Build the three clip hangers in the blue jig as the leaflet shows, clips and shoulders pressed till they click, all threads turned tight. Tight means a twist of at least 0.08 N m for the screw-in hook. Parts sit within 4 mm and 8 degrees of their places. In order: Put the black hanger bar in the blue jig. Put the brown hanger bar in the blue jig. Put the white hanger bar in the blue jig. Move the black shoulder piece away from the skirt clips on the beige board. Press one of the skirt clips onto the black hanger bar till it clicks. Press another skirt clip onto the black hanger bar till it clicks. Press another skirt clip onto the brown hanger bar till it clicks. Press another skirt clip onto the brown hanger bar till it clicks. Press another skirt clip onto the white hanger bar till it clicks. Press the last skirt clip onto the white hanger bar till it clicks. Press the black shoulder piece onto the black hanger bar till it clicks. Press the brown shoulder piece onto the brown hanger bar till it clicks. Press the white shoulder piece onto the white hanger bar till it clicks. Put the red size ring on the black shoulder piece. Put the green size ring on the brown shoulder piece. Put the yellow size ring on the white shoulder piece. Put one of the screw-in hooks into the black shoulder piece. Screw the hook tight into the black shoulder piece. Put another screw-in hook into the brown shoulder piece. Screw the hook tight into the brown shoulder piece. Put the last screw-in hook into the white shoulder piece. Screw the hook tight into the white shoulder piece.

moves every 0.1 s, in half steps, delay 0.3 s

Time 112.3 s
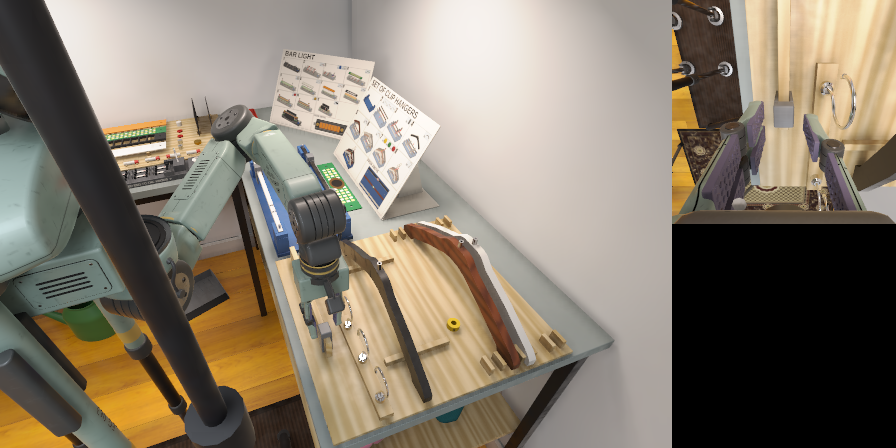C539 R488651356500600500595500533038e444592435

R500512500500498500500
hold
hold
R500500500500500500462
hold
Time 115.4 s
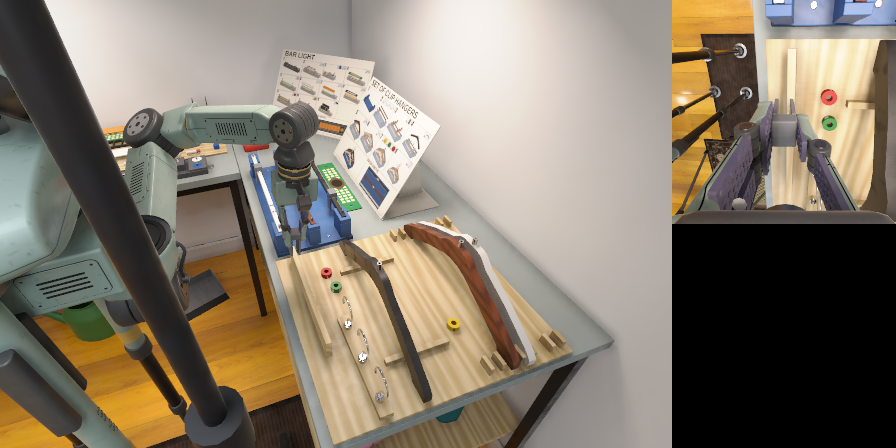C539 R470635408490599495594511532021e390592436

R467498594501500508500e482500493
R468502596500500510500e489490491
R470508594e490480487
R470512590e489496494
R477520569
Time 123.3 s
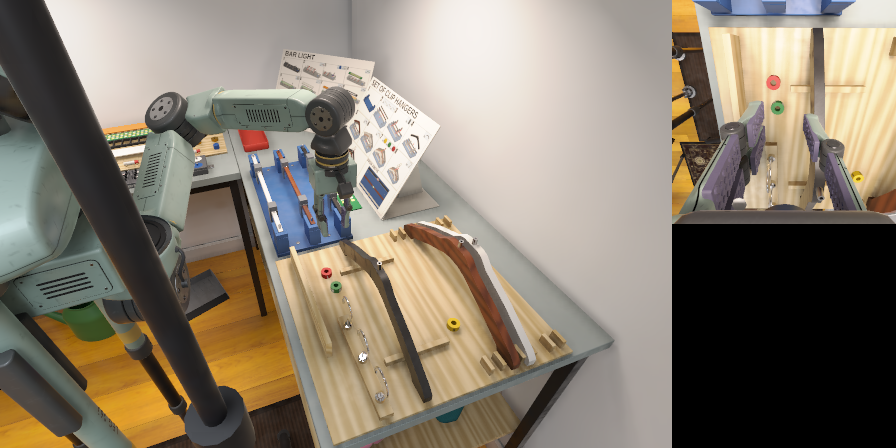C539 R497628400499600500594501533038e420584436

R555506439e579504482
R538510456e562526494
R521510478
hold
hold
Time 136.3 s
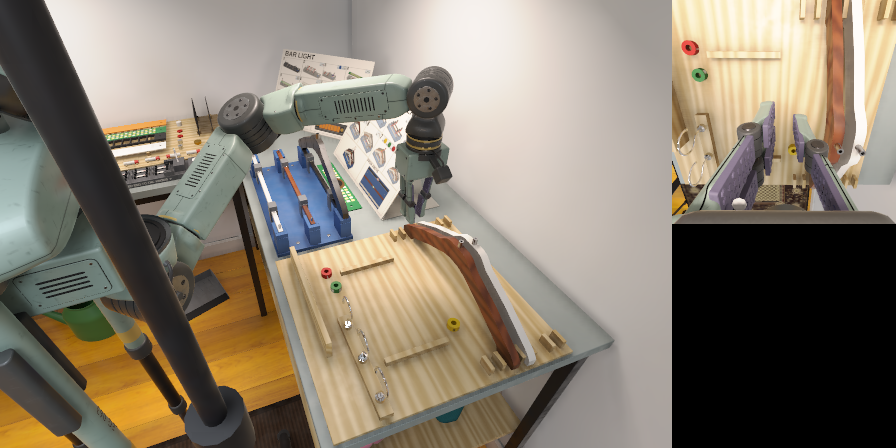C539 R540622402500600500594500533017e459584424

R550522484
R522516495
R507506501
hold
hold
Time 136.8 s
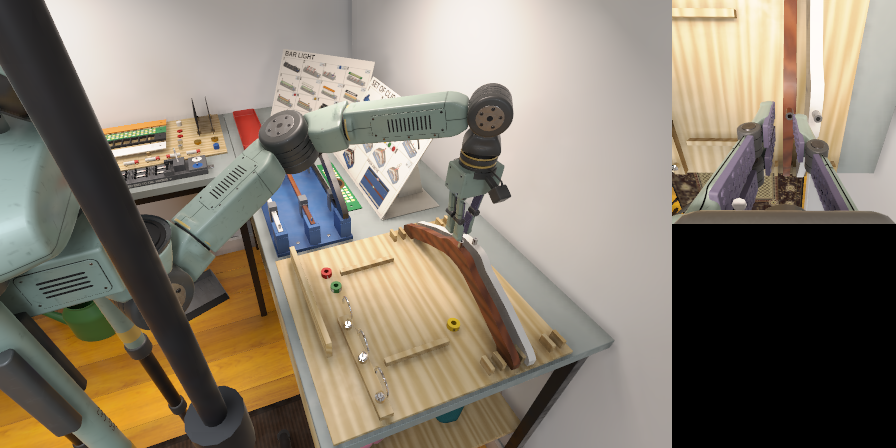C539 R560627394500600500594500533017e474588413

R500512500
R500526500
R500532500
R500528500
R499520502
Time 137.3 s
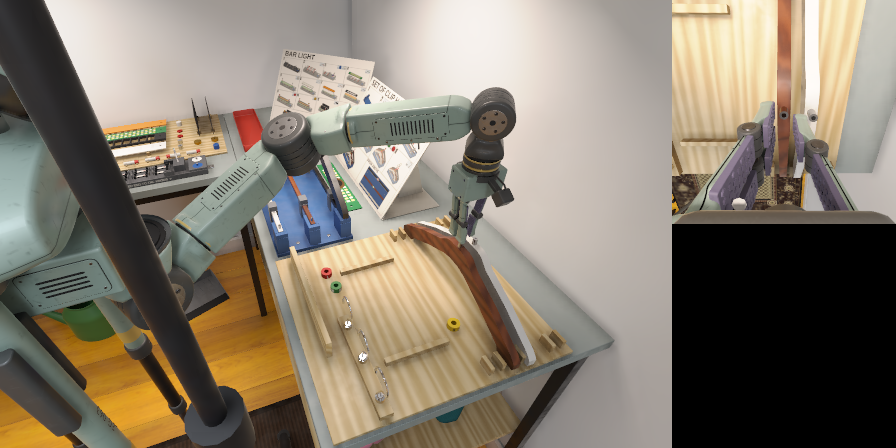C539 R560629394500600500594499533017e474589414

R499510502
R500504500
hold
R500500500500500500483
hold
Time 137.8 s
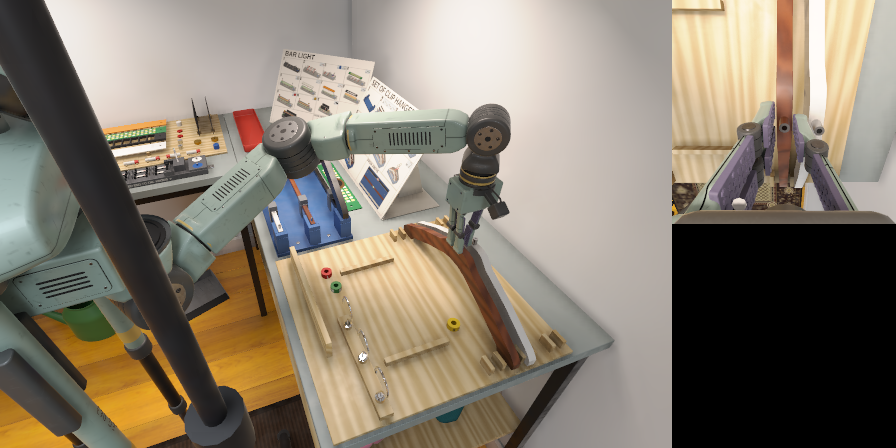C539 R560635395500600500594499533017e474591416

hold
hold
hold
hold
hold
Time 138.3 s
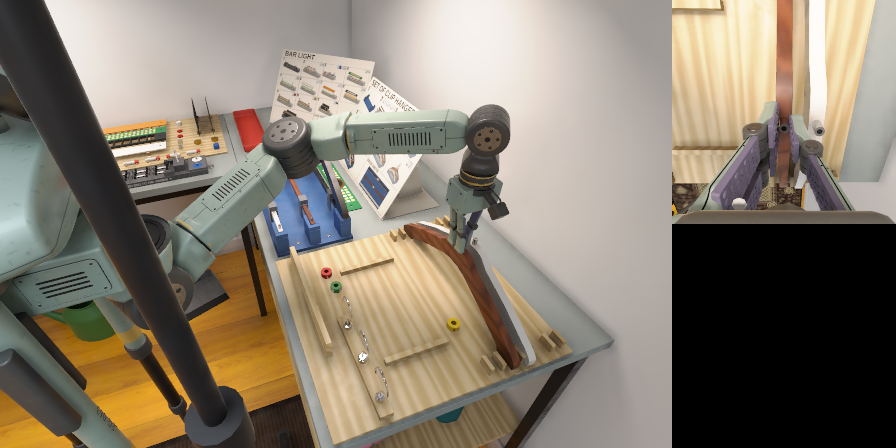C539 R560635395500600500594499533007e474591416

hold
hold
hold
R500476500
R496450499
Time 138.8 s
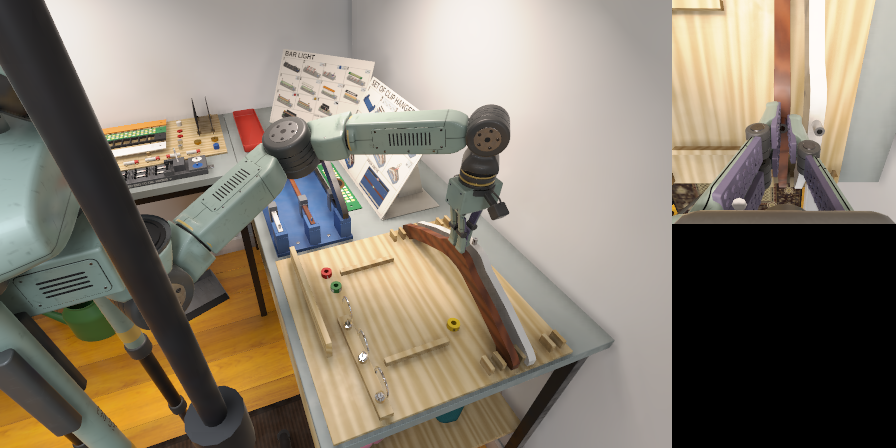C539 R560635395500600500594499533006e474591416

R475436490
R448434481
R425440475
R413452470e436460525
R407462468e434470526
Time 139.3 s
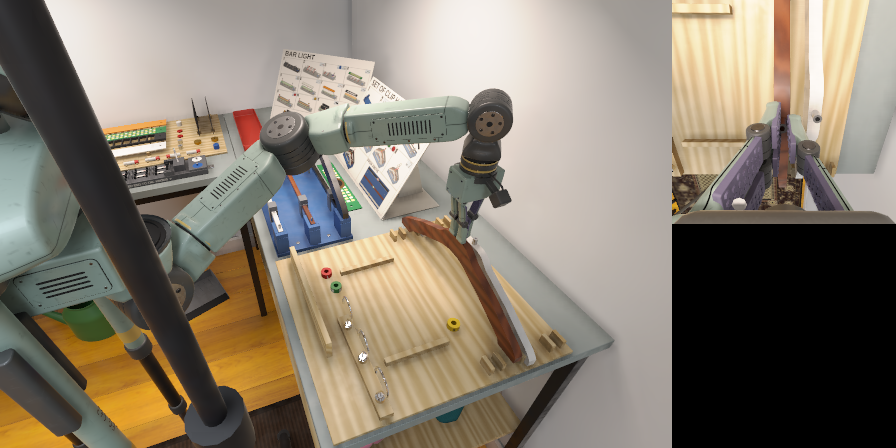C539 R556624393501600500594499533006e470584416

R403464467e444494534
R401466473e445502535
R399468484e436494530
R398470507e425492529
R404474532e418498531
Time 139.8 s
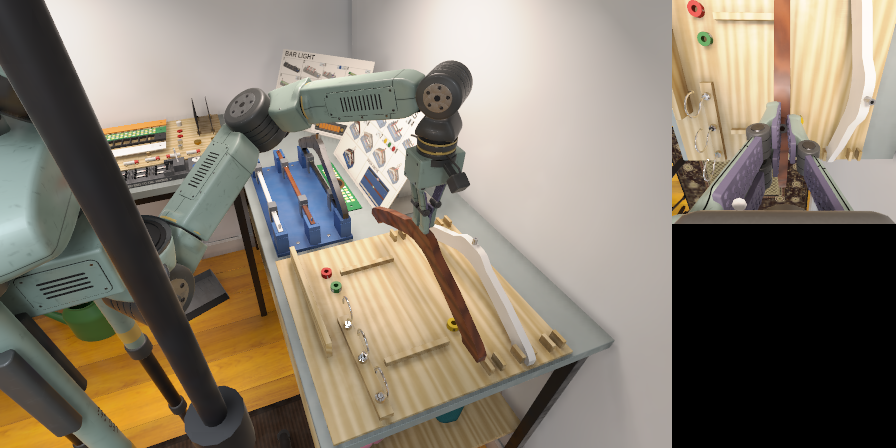C539 R532612385502600501594498533005e453579424

R417484556
R431490575e416508527
R442496590e417512522
R450498596e431520521
R453500598e439528520
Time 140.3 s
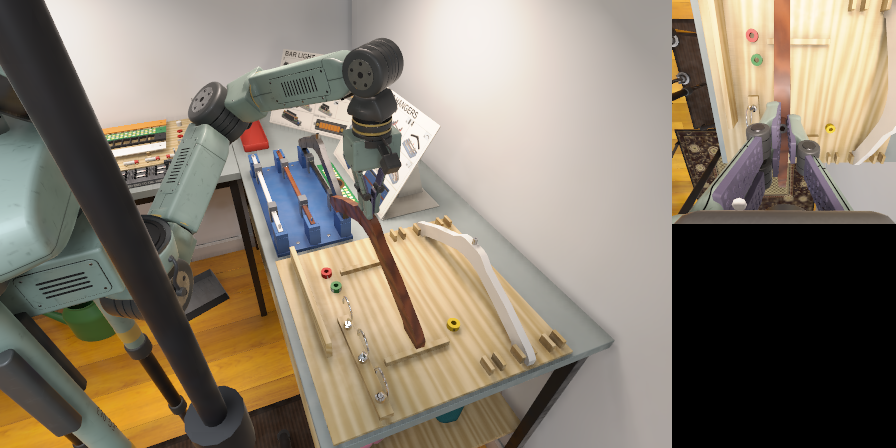C539 R507606393501600501594499533005e430579433

R454500597e440522513
R454500597e439512505
R453500598e436498496
R455500595e439490492
R454498597e450500495
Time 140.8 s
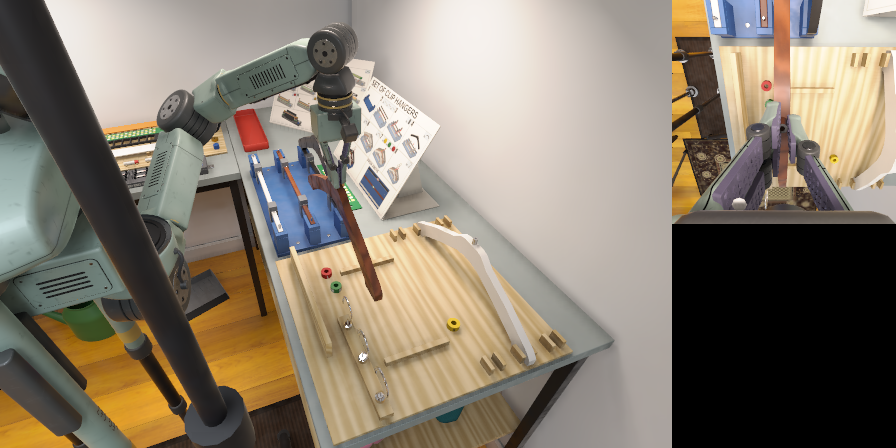C539 R493606419501600500594499533005e412585437

R455500595e461508497
R454500597e465504495
R455500595e473504496
R455498595e482508500
R454502597e484500497
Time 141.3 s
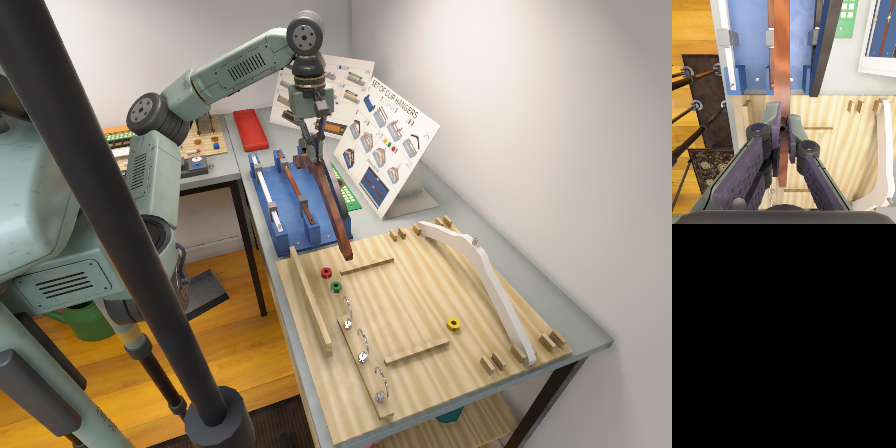C539 R481606445501600500594500533005e399585435

R455504595e488496495
R457510594
R461518589
R471532567e494506501
R484538539e488498495
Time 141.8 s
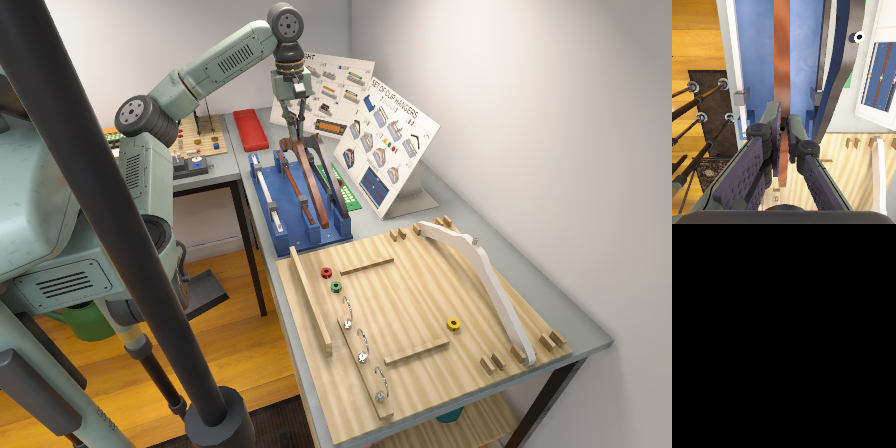C539 R468606472501600499594500533005e396586435

R493524515e488498495
Re496500499
hold
hold
hold
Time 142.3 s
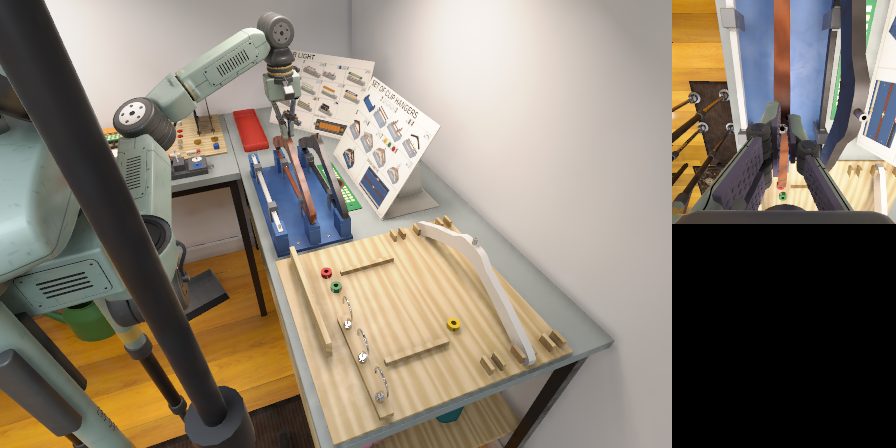C539 R462613484500600500594500533005e394587435

hold
R502506501
R502510501
R500512500
R500512500
R500514500
R500514500
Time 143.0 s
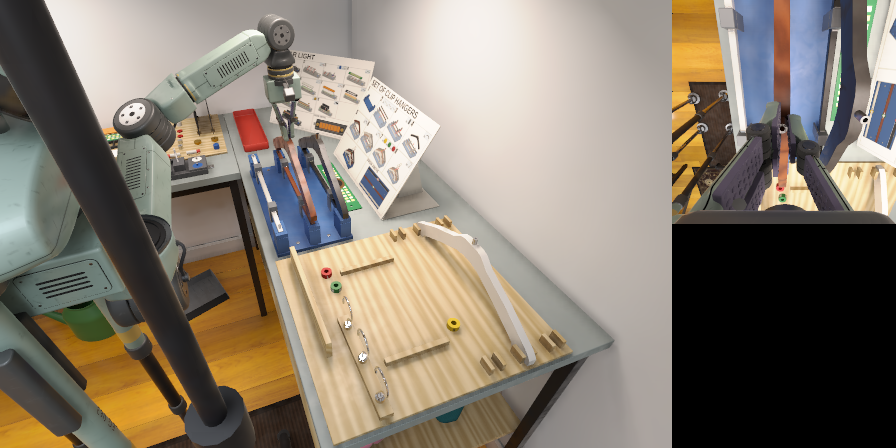C539 R462615484500600500594500533005e394588436

hold
hold
hold
R500506500
R499512502
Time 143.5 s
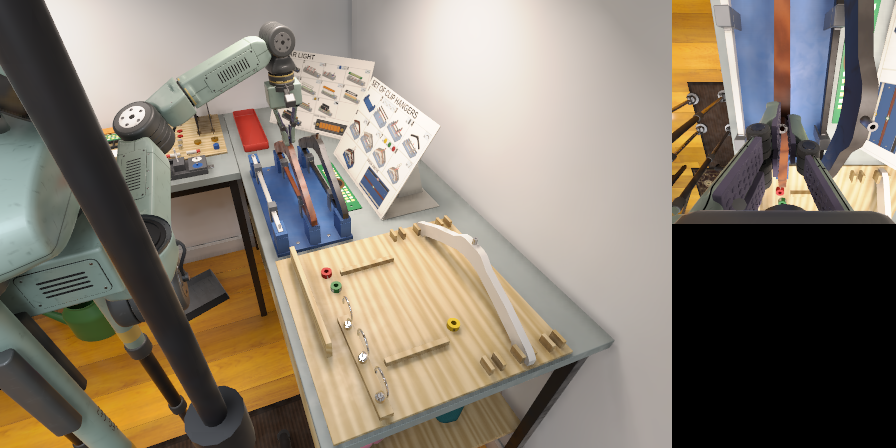C539 R462618484500600500594499533005e393589436

R499514502
R499520502
R499526502
R500532500
R502534501
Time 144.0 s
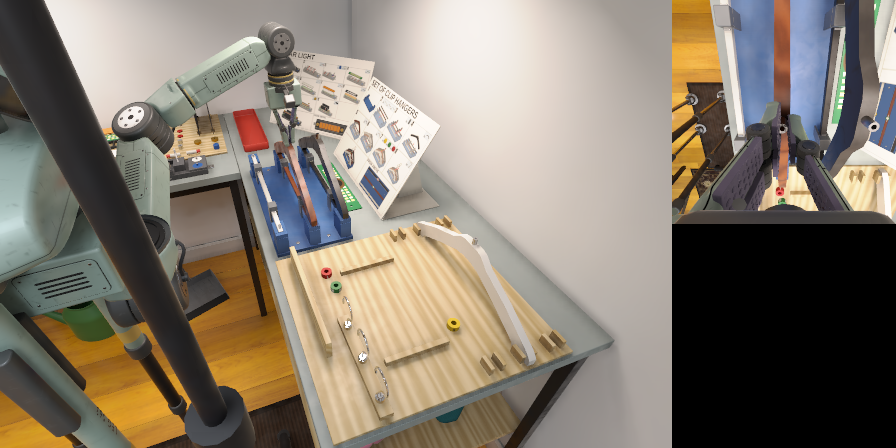C539 R462618484501600501594499533005e392589436

R502532501
R500522503
R500508503497500500500
R502498501
R500492500
